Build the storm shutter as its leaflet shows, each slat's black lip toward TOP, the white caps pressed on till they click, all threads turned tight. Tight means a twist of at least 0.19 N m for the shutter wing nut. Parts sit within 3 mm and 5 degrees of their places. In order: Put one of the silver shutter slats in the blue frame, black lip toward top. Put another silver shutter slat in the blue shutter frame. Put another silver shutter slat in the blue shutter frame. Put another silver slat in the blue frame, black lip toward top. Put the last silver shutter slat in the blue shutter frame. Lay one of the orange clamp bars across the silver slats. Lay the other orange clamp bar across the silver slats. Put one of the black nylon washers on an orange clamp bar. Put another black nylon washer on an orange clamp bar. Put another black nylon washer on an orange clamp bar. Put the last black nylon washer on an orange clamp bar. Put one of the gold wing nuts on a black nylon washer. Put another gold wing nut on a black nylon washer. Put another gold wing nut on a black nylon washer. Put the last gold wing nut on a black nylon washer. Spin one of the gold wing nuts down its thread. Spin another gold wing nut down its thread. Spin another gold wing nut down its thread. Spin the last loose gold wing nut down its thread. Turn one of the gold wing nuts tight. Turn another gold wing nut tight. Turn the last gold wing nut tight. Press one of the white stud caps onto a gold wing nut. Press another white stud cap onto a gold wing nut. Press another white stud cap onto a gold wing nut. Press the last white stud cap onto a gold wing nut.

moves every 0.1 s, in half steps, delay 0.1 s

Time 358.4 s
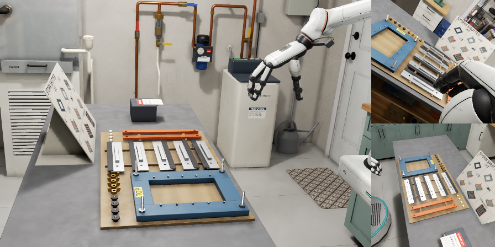C520 R586601614500600500401500488137t521485675i530648677m506649678r482650673l460647646e684509547

hold
Ri499500500m500497500
Ri497500500m500473498r500485502l500497502
Ri494500500m501438479r501441491l502469509
Ri493500499m502425446r502417458l509424494
Rm503448440r503433425l510416454
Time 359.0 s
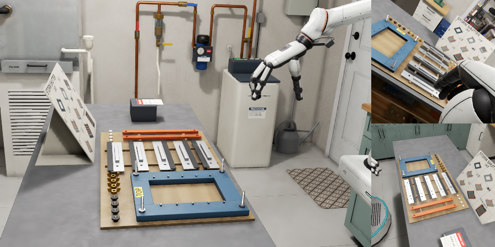C520 R586601614500600500401500488117t521484675i525648677m506597664r483604669l462623654e684509547

Rm502480460r502472437l506449436
Rr501496469l501488453
Rm500499491r501500493l500502480
Rr500500497l501500495
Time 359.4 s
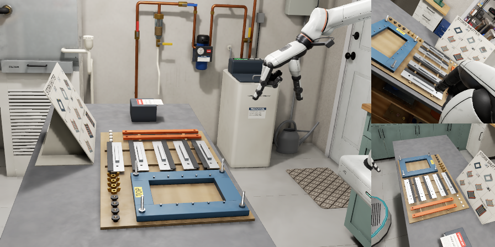C520 R586601614500600500401500488097t521484675i522643678m509562611r485557596l469554590e684509547

Rr500500498l501500497 B502497500
Rl501501498 B506490501
B512481503
B518472504
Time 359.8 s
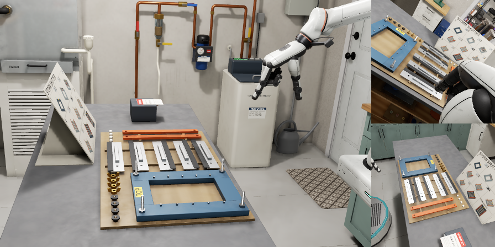C520 R584601616500600500401500488097t521484675i522643678m509562606r486557594l470555585e681509551

B524463505
B528457505
B532451506
B534448507
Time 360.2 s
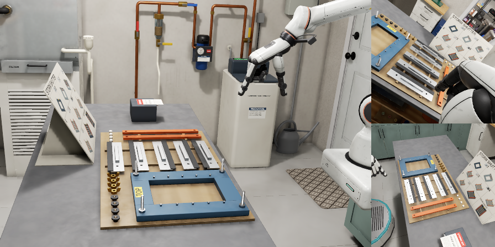C520 R570601630500600500401500487097t521484675i522643678m509562606r486557594l470555585e667509568

B535446507
B535445507
B535446507
B533450506
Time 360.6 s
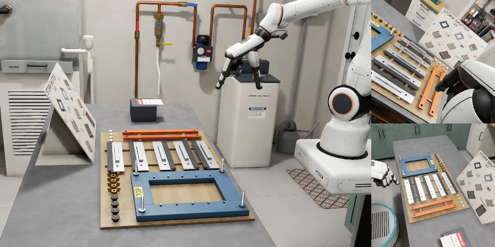C520 R550601650500600500401500484097t521484675i522643678m509562606r486557594l470555585e649509589

B529455506
B525461505
B520469504
B515477503
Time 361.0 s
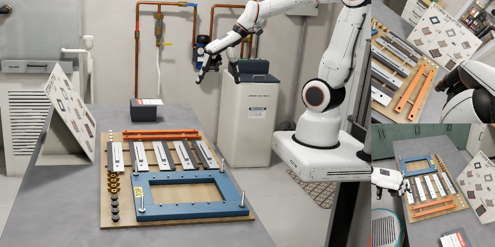C520 R534601665500600499402500483097t521484675i522643678m509562606r486557594l470555585e635509604

B508486502
hold
hold
hold
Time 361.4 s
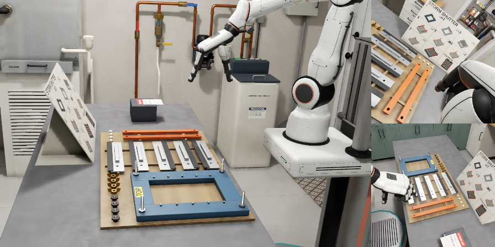C520 R530601669500600499402500482097t521484675i522643678m509562606r486557594l470555585e632509608

hold
hold
R500502500
R500512500e500512500
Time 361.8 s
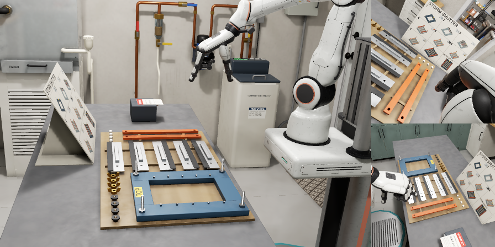C520 R530601668500600500402500482097t521484675i522643678m509562606r486557594l470555585e632509607

R500528500e500530500
R500542500e500540500
R500550500e498542502
R500550500e498542502
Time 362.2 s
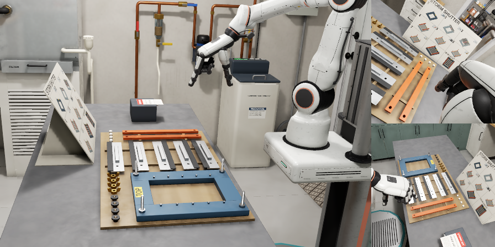C520 R530607668500600500402500482097t521484675i522643678m509562606r486557594l470555585e632514608

R500544500e500542500
R500528500e505542497
Re505528497
hold
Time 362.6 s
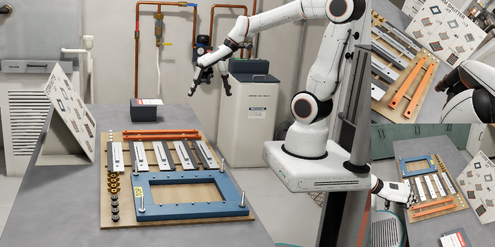C520 R530617668500600500402500482097t521484675i522643678m509562606r486557594l470555585e632525607

hold
hold
hold
R496504485500490500500t500502501i500503499
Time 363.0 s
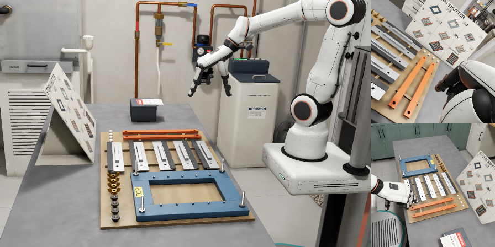C520 R530617668500600500402500482097t521484675i522643678m509562606r486557594l470555585e632525607

R490510468500478500500
R481518445500462500500
R474522424500446500500i500504499
R470528411498436500500
